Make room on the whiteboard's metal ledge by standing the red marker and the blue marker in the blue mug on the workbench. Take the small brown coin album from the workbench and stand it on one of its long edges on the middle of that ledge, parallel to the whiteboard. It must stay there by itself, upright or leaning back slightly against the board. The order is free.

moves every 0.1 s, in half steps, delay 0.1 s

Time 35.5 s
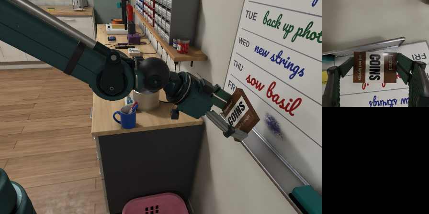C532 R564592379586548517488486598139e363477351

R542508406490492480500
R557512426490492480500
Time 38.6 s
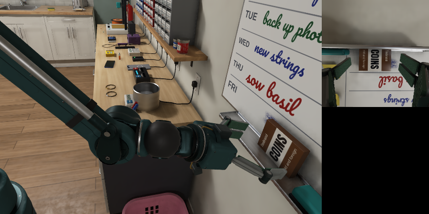C532 R568598356592530525474500597161e378478349

R420492480
R442494483
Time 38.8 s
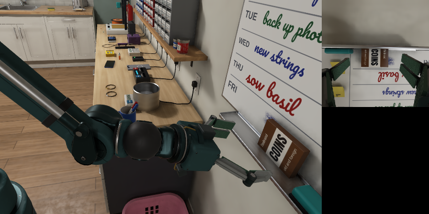C532 R559597354592529525474499597163e369477350

R470498491
R489500498
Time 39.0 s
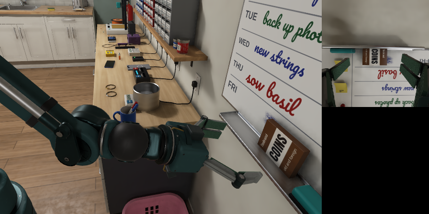C532 R555596352592529525474499597163e365477351

hold
hold
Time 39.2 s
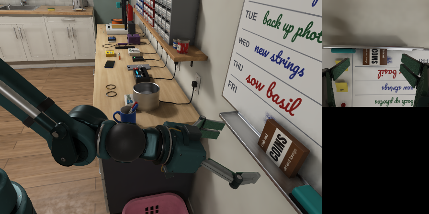C532 R555596352592529525474499597163e365477351

hold
hold
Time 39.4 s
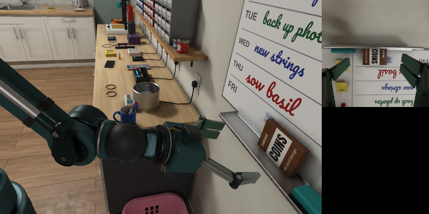C532 R555596352592529525474499597163e365477351

hold
hold
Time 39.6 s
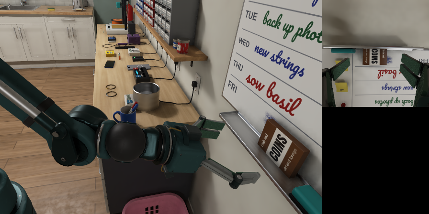C532 R555596352592529525474499597163e365477351

hold
hold
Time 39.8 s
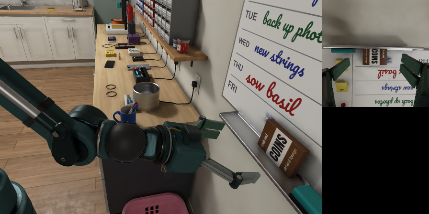C532 R555596352592529525474499597163e365477351

hold
hold
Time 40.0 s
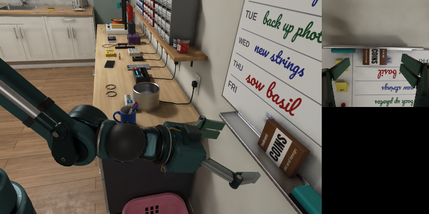C532 R555596352592529525474499597163e365477351

done
